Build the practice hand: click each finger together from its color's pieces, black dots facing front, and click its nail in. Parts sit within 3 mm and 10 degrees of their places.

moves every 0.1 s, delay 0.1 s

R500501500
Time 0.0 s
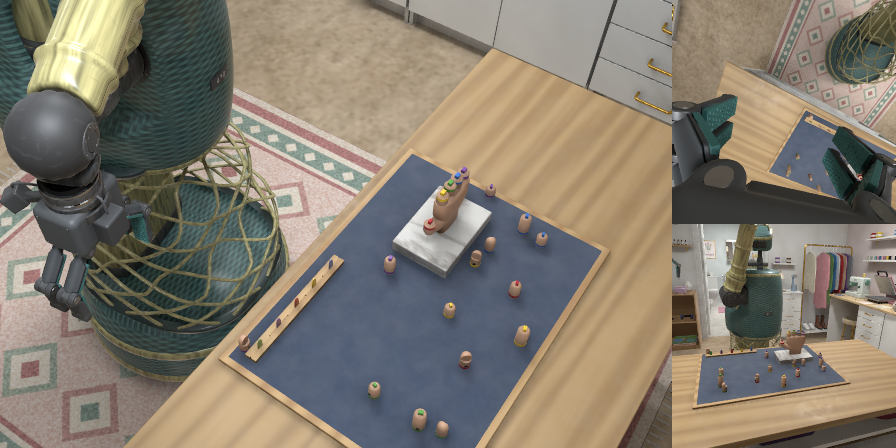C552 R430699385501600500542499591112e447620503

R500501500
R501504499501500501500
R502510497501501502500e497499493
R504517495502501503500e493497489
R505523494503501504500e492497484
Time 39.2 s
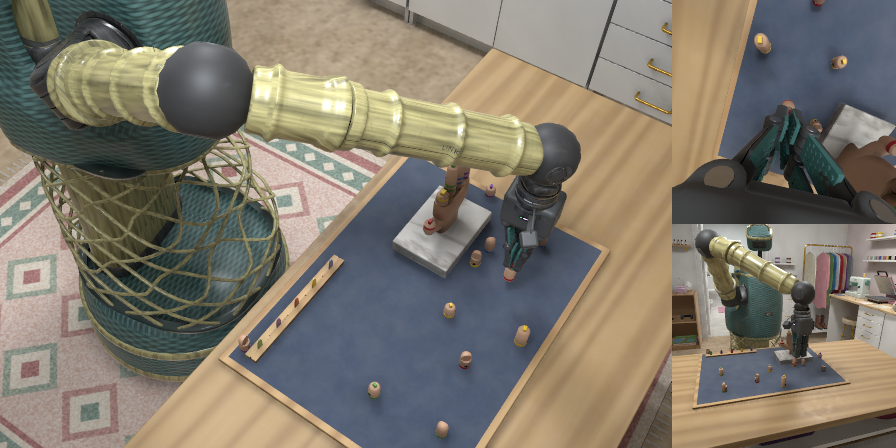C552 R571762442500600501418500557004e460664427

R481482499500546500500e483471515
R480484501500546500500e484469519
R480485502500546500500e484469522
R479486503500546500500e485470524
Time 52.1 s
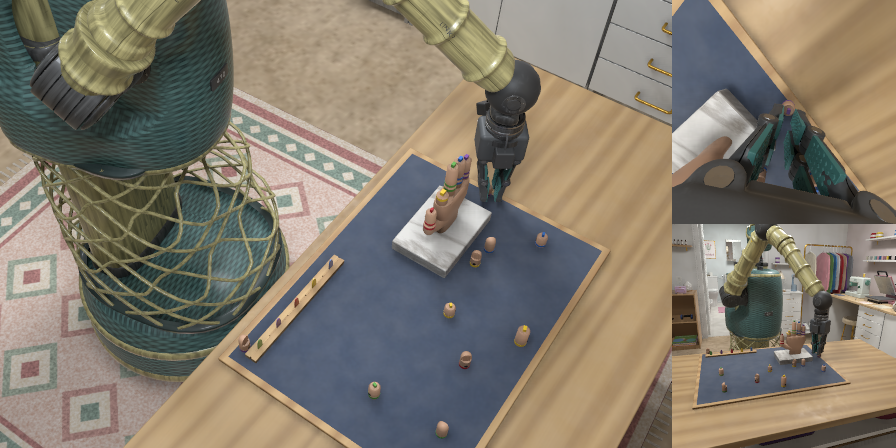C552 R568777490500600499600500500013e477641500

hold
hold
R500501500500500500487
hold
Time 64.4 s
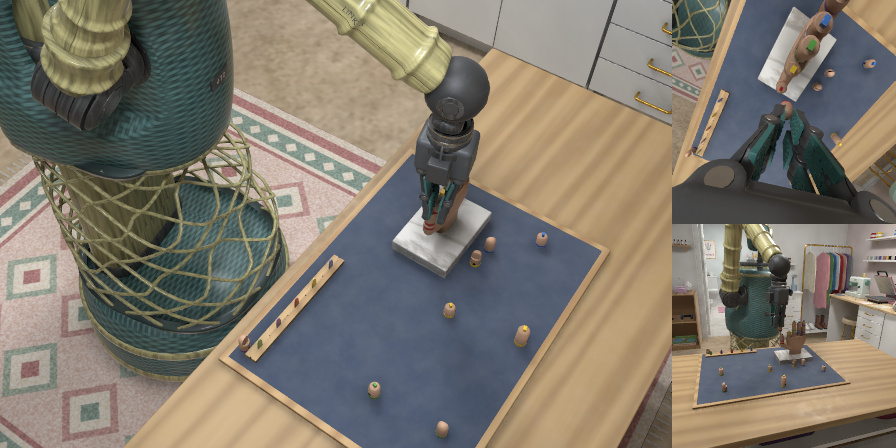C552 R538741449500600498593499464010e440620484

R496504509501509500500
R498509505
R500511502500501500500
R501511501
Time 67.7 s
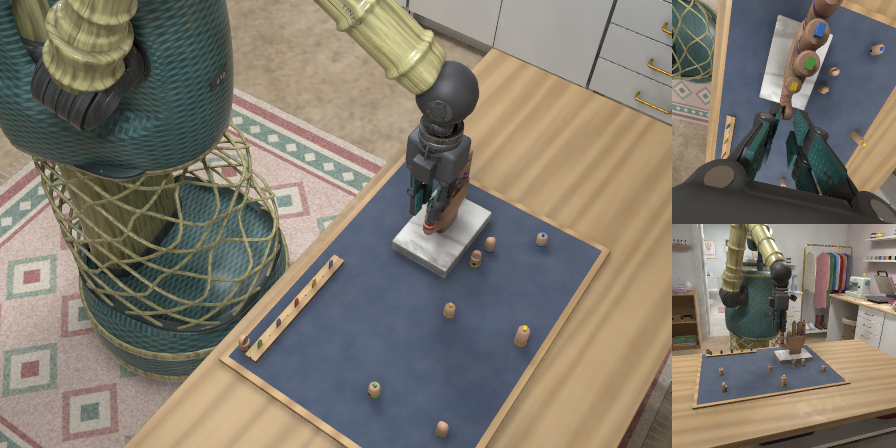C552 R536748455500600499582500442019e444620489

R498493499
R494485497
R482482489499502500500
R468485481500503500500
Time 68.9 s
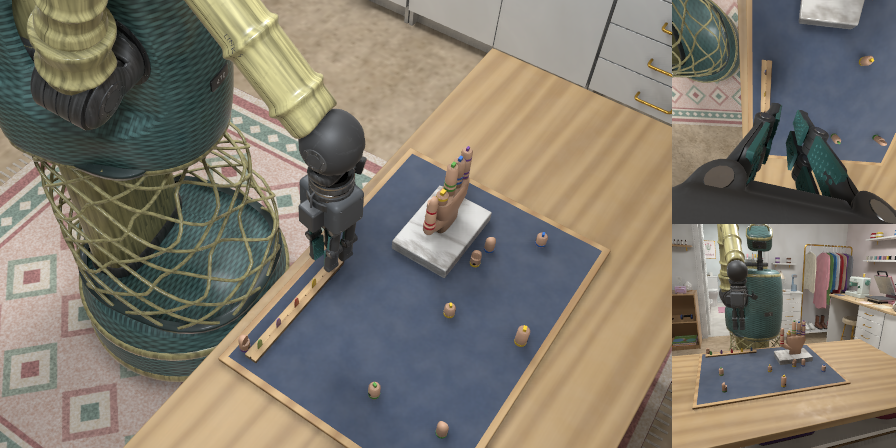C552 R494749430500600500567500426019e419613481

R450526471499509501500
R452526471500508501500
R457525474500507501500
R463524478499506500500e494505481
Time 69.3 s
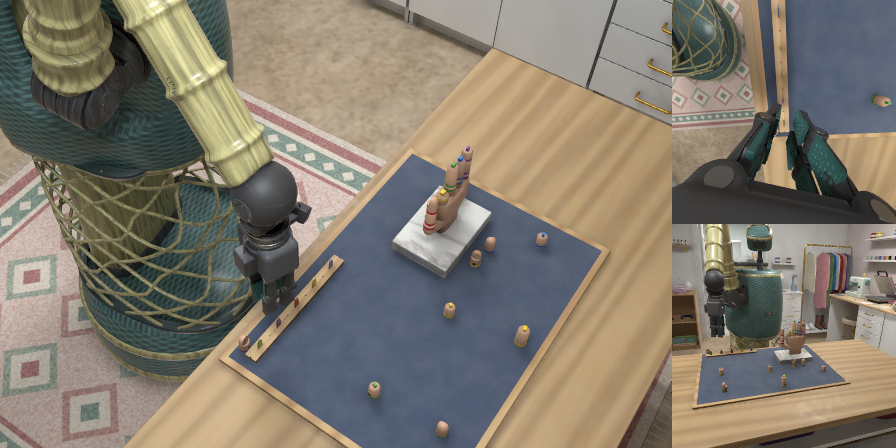C552 R473760417499600500557500418019e413614473

R474521484499504500500e497505484
R482518490499502501500e501505487
R491515495
R498512499
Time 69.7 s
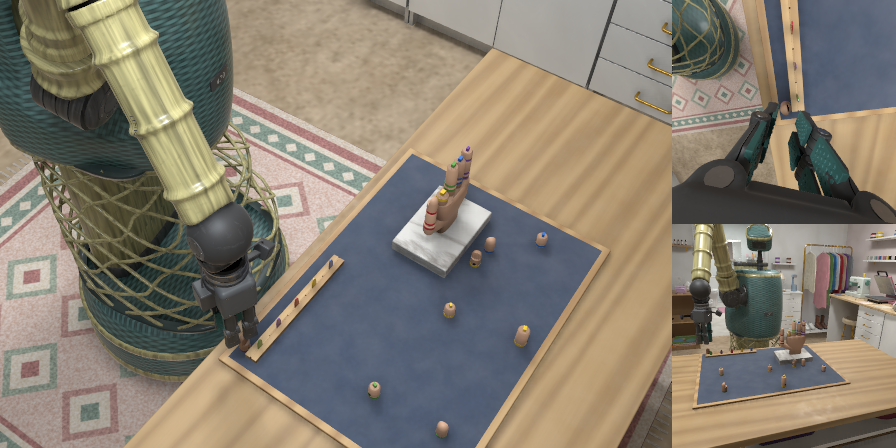C552 R460769409500600500551500414025e411616464

R501507500
R501504500
hold
hold
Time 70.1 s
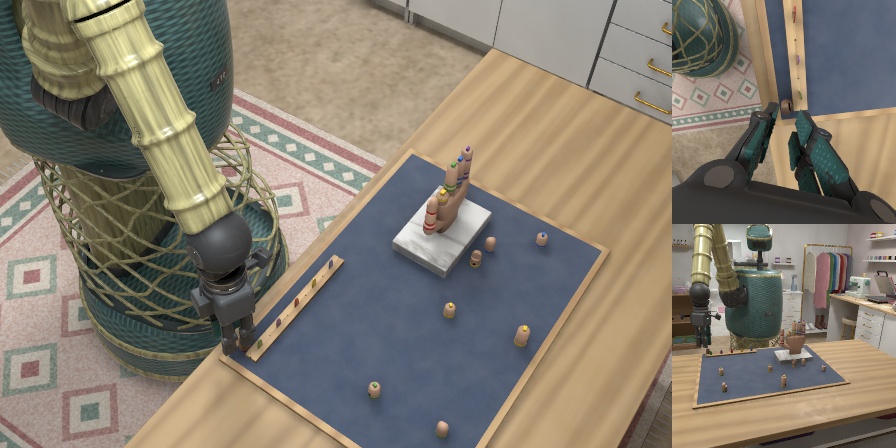C552 R459772409499600499551500414025e413617463

hold
R500508501500501500500
R499516501
R500519500
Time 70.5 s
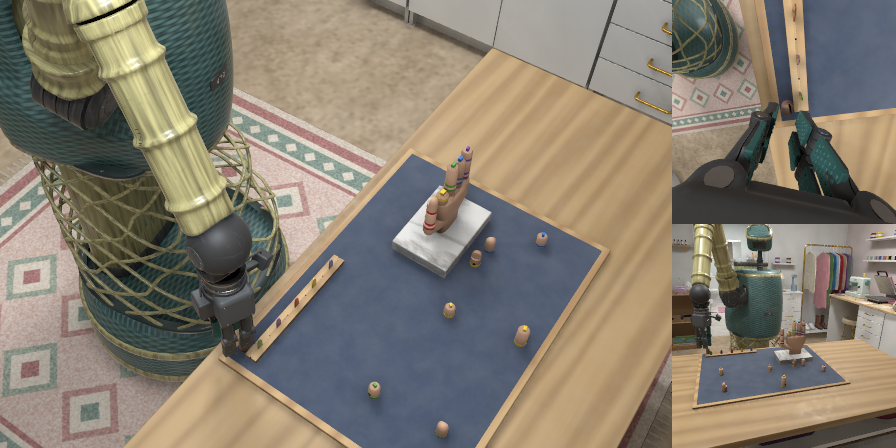C552 R459775409499600499551500414025e414618462

R500516500
R500512501
R500507501
R500504500
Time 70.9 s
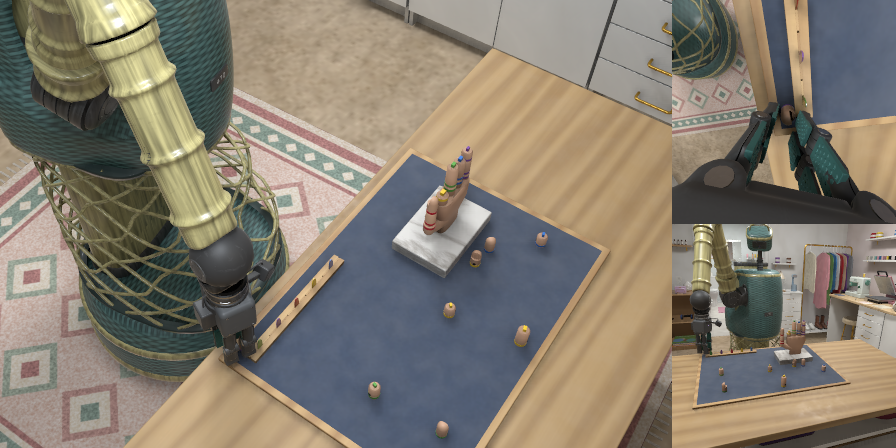C552 R459781409499600499550500414025e419620458

hold
hold
R500500501500500500475
hold
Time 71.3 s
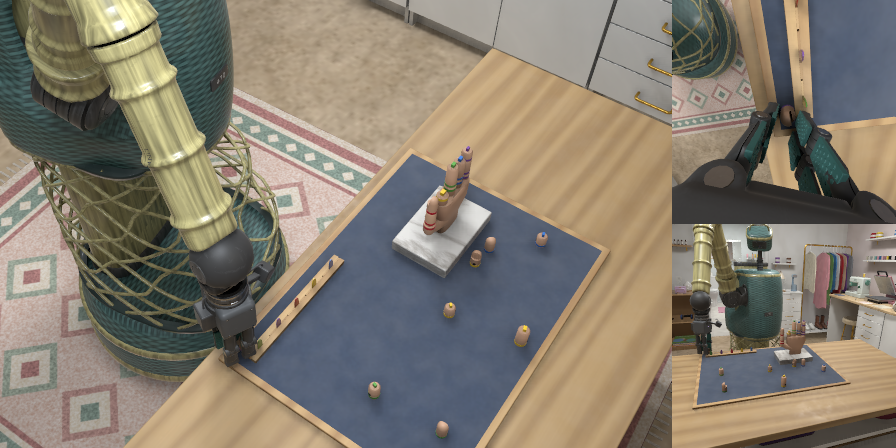C552 R459781409499600499550500414025e419621457

hold
R500501500
hold
hold
R500494500
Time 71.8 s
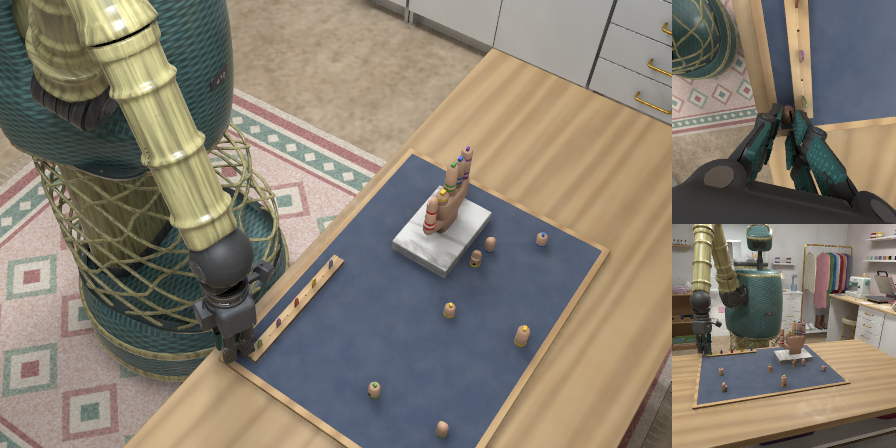C552 R459781409499600499550500414016e419621458

R501484501
R503469503e480487521
R507457506500498500500e475484528
R516453513500492500500e477484531
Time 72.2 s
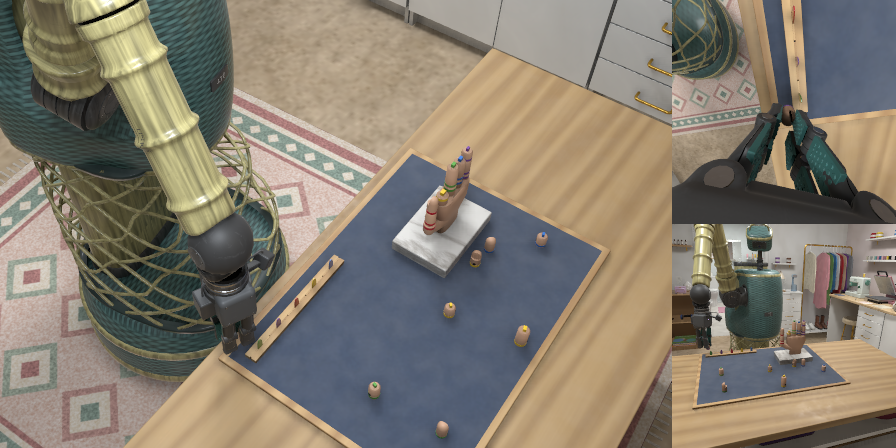C552 R460771409499600499551500414016e414618462

R526455519500485500500e481487530
R534461525500475501500e497490533
R539467529501466501500e513493540
R543473531501460500500e519495539
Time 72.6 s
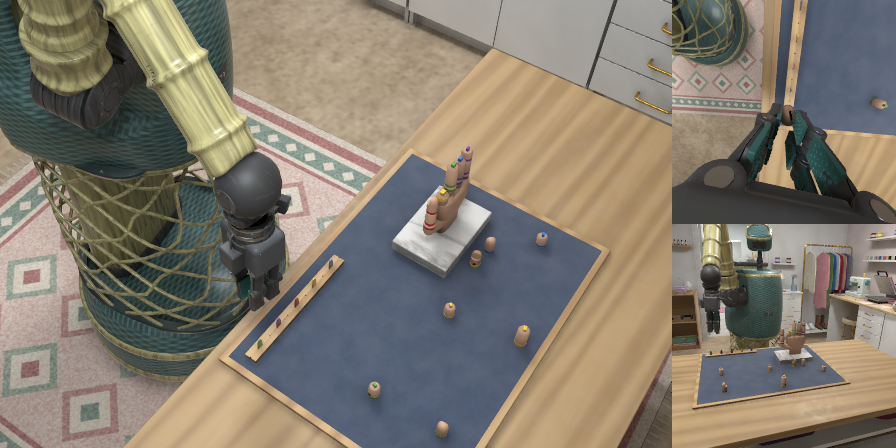C552 R472752418499600498574500432016e408612477

R545477533501456500500e516497532
R545479532501454500500e511499520
R546483533501454500500e503500505
R547485534501453500500e497501488
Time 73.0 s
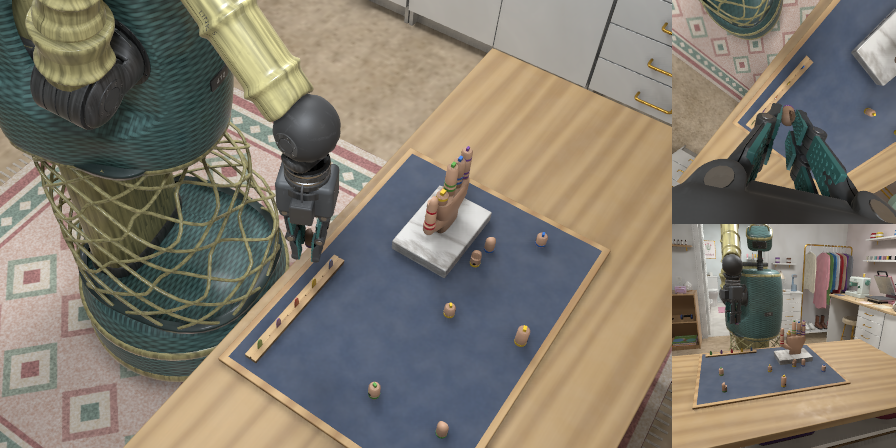C552 R491741433499600498600501491016e415610492

R547486534501453500500
R548488534501454500500
R548489535501454500500
R549490535501453500500
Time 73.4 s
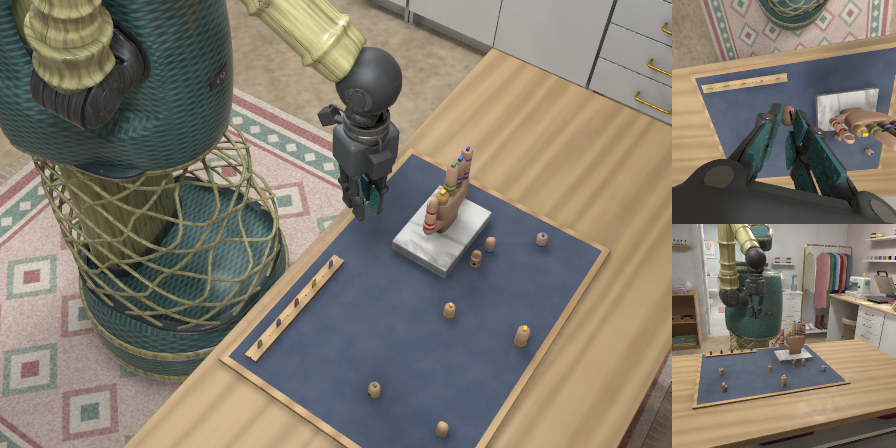C552 R511735448500600498582501557016e416611486

R548491535501454499500
R549492535502454499500
R549493536501454500500
R547495534501455500500
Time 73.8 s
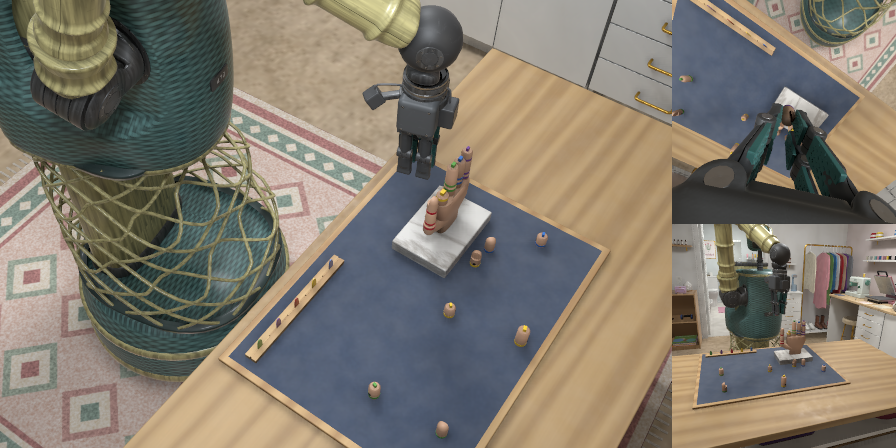C552 R532730463501600499526500597016e423616474

R545497533501458500500e532521474
R539499529501465500500
R533501524501473499500
R524503518501483499500
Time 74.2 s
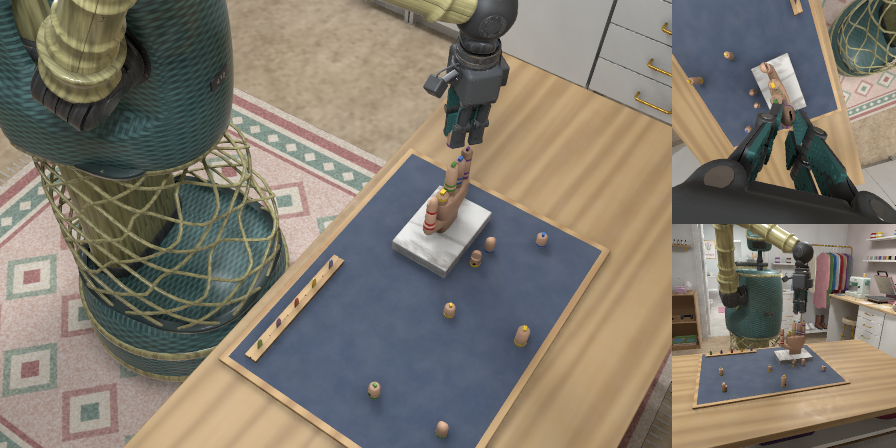C552 R550728477500600500469500595016e437624465

R515506512500491499500
R507510505
R502511502
R500510500
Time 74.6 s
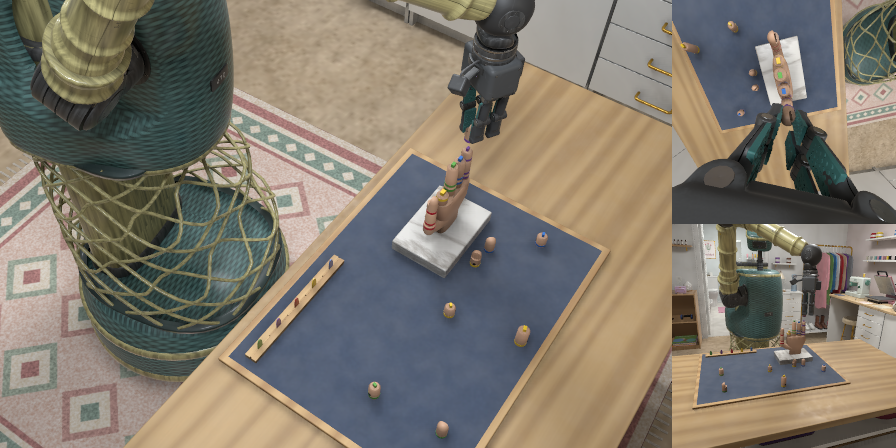C552 R556731481501600500457500590016e444628464

R500509500
R500507500
R500504500
R499502500
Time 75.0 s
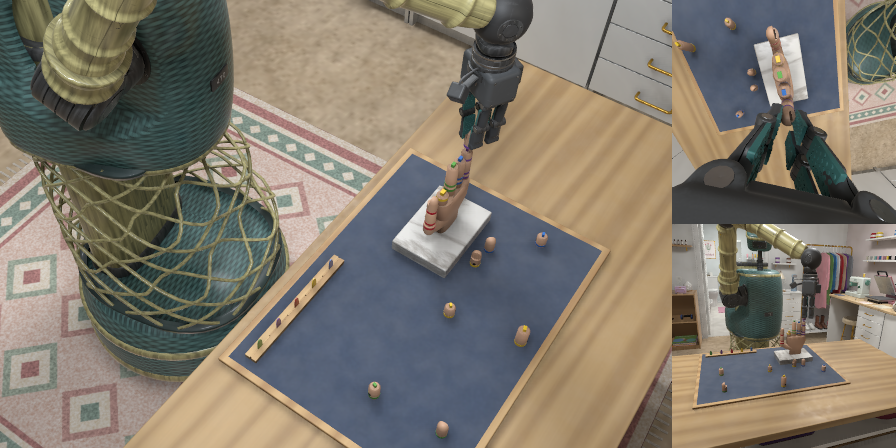C552 R556733481501600501458500591016e446628464

hold
hold
hold
R500504501
R500507501
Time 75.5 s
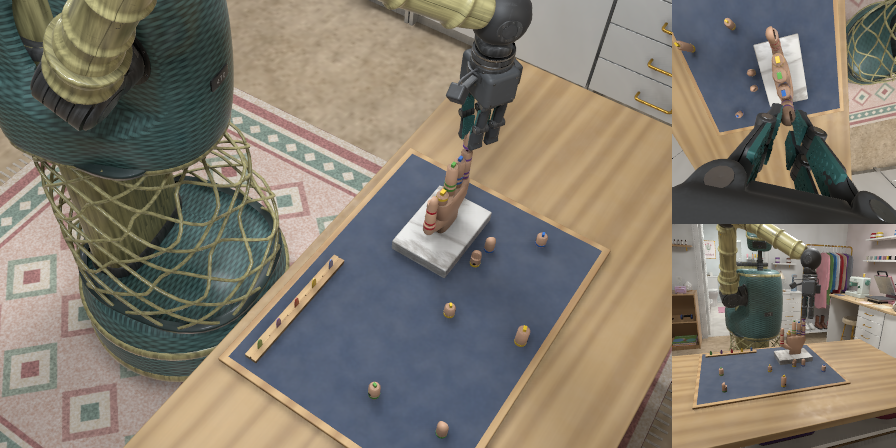C552 R556734481501600501458500591016e446628464

R500510501
R500512500
R500512500
R500515501
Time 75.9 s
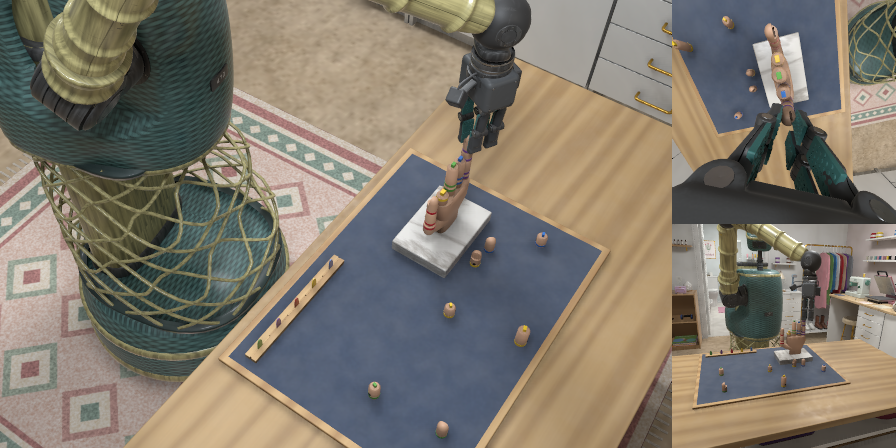C552 R556736481501600500458500591016e447629464

hold
R500515500
hold
hold
R499507500
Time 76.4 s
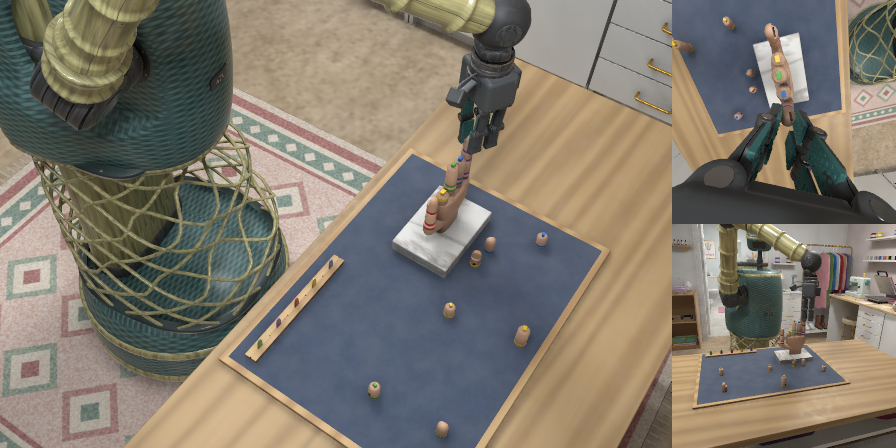C552 R556736481501600500458501591016e447629465

R500501500501500500500
R500499501
hold
R499499501
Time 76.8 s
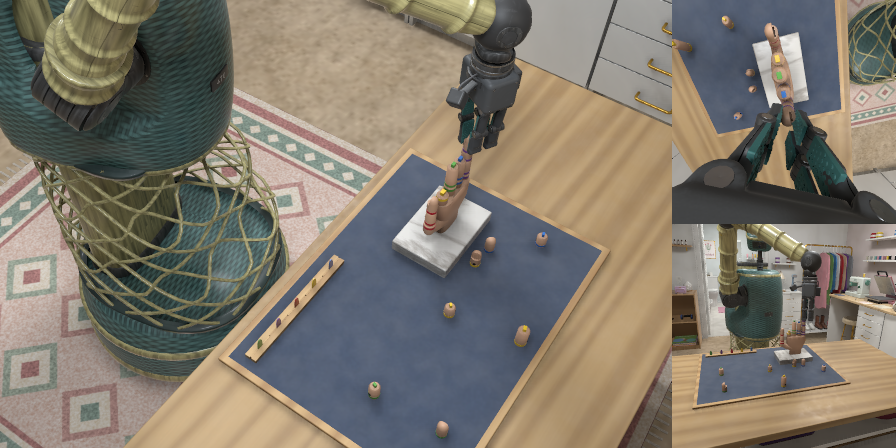C552 R556736481501600501458500591016e447629464

hold
R500501501
hold
hold
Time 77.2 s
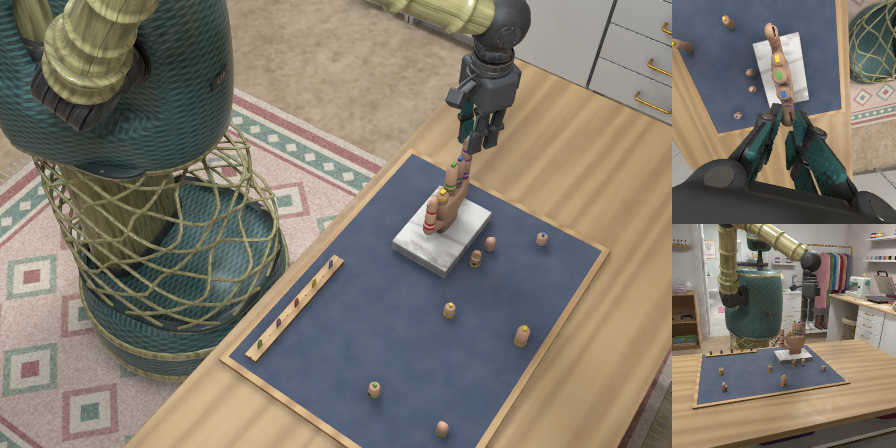C552 R556736481501600500457500590016e447629464

hold
R500501500500500500500
hold
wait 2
R500501501500500500510
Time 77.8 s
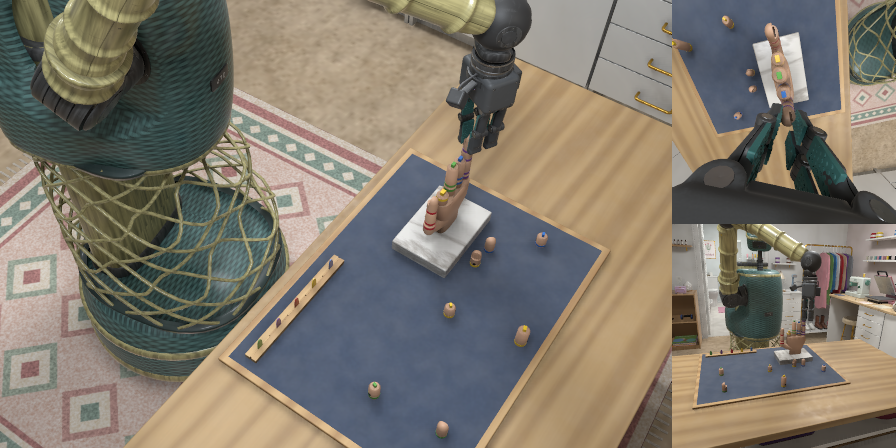C552 R556736481501600500457500590016e447629464

R500501501500500500509
hold
hold
hold
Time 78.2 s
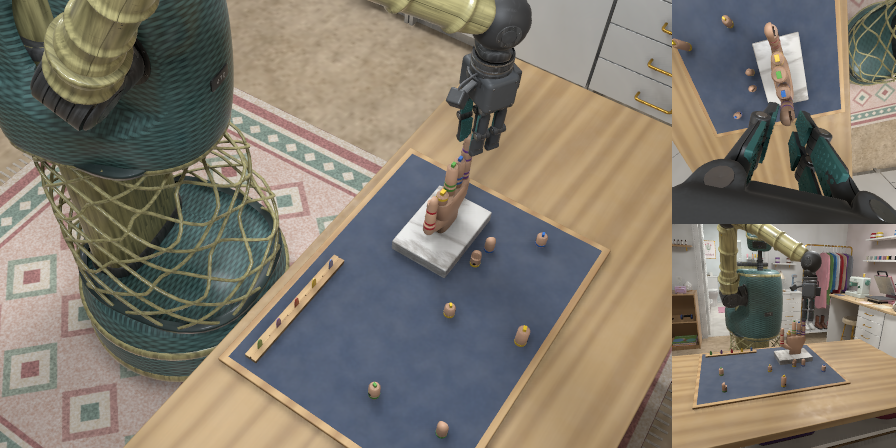C552 R556736481501600500457500590026e447629464

R500495500
R500486500
R501479494500499500500
R505478484500498500500
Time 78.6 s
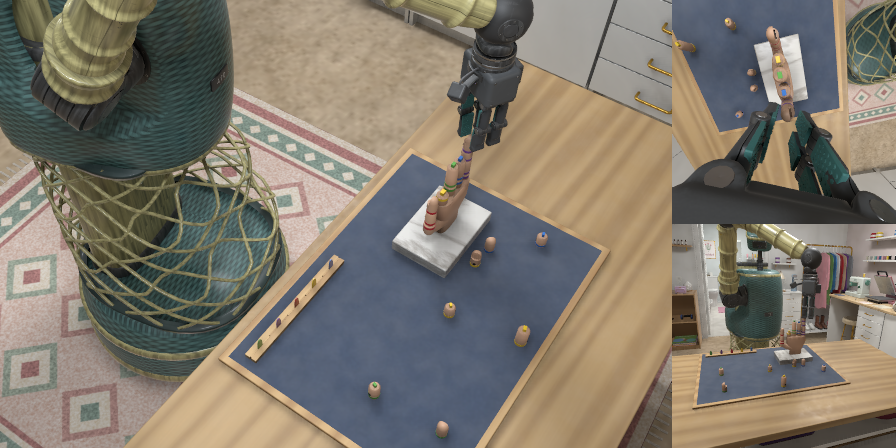C552 R556732481501600500457500590026e446628465

R510490470500494500500
R514507456500489500500
R517522447500483500500
R517531446500478501500
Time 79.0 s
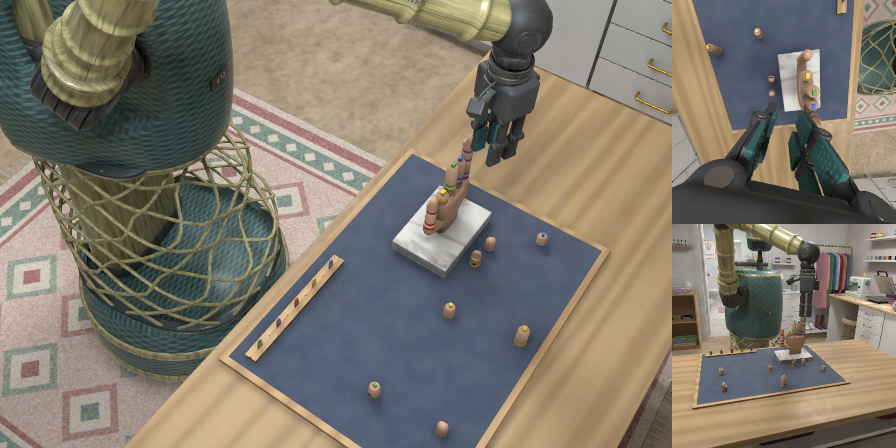C552 R561730466501600501446500584026e446632457

R517535449500476500500
R517537450500475500488
R516539450500475500500e515540462
R516541452500475499500e514541465
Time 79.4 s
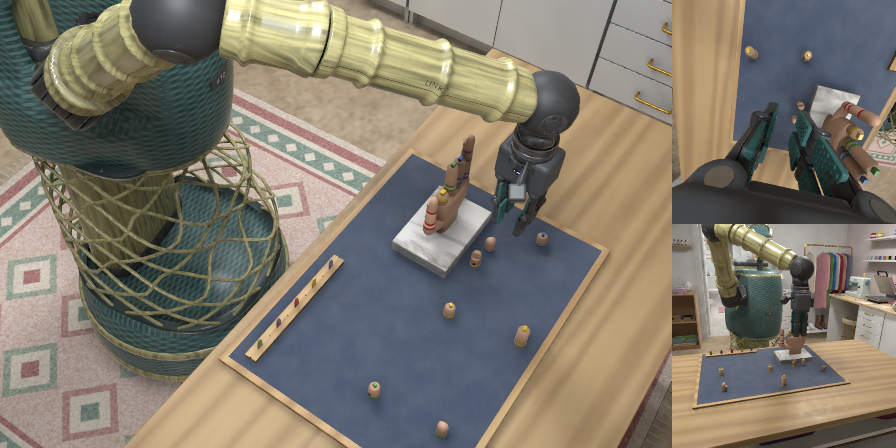C552 R568745443500600502420499560019e453647441

R515540456499478499500e513537473
R512537462499482499500
R510531472499488500500
R507526482500494500500
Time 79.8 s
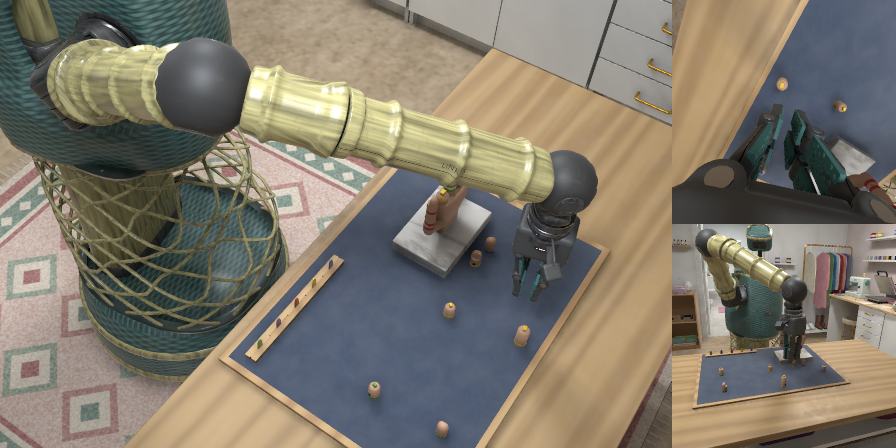C552 R574761424500600502406499533014e459663428

R504519490500497499500
R501514497
R500508500
R500505501
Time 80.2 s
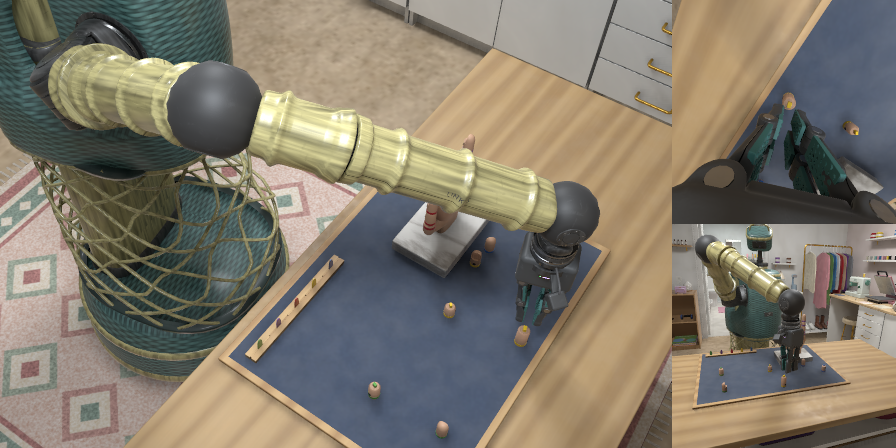C552 R575769420500600502404500529014e462670425

R500503501
R500502501
hold
hold
hold
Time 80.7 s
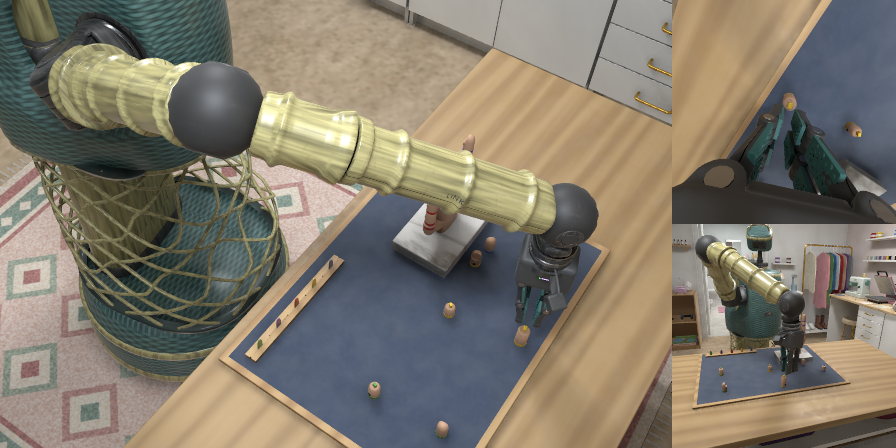C552 R575770420500600502404500529014e463670425

R499506498500501500500
R498511497
R499511497500501500500
R500507499
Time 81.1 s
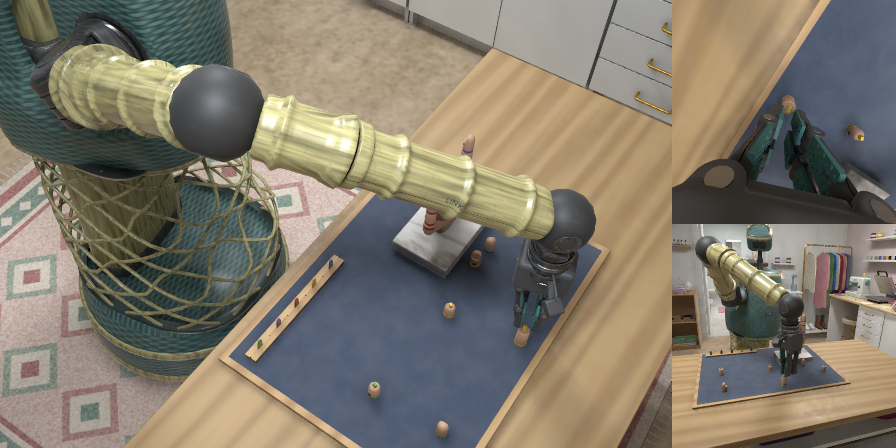C552 R575772420500600502405500530014e463671424

R500504501
hold
hold
R500500500500500500487
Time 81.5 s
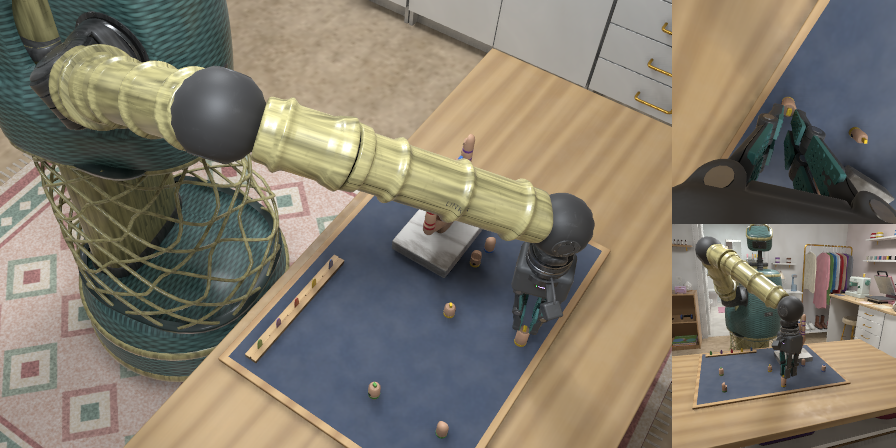C552 R575774419500600502405500531014e463671424

hold
hold
R500501500
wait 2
R500499500
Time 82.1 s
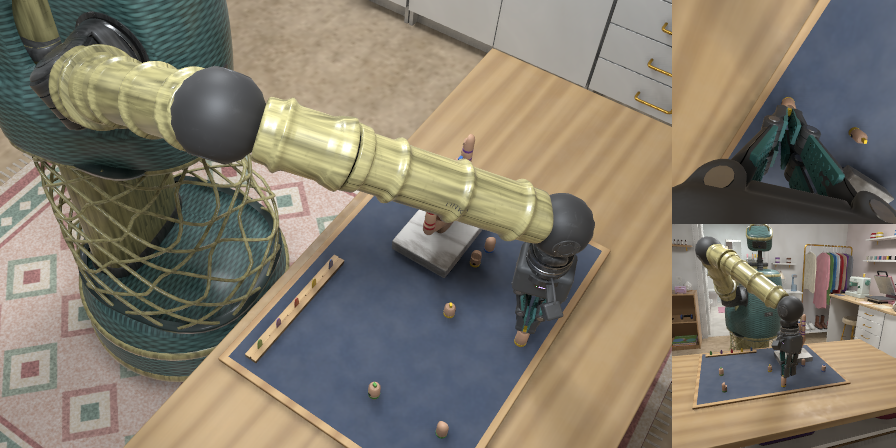C552 R575774419500600502405500531005e463671424

R500496500
R499491501
R498486503499501500500
R496482506499505500500
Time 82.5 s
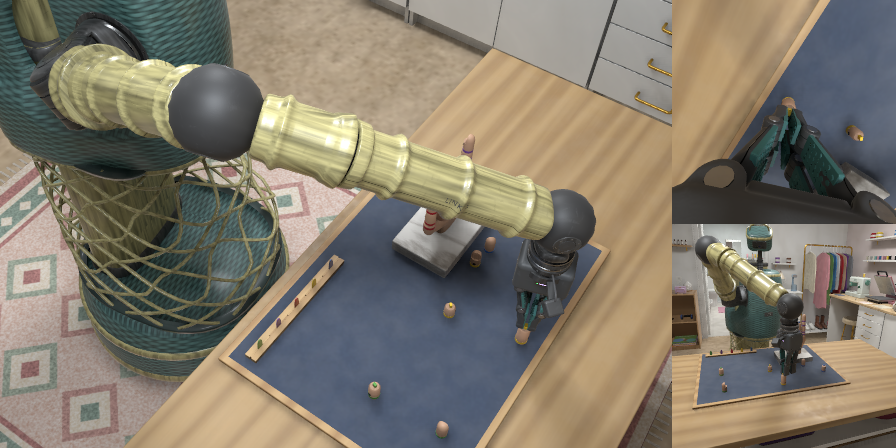C552 R575772419500600502405500531005e463670425

R493480509500511500500e491485504
R489479513500520500500e489480508
R486479516500529500500
R485478519500538500500
